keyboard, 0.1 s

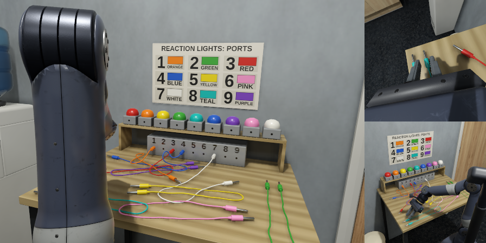R -356 307 662, -64 74 21, 31 0 95, 26. Base. Camera 1175, 1 20 98, 100 -3 0

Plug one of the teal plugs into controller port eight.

> f4
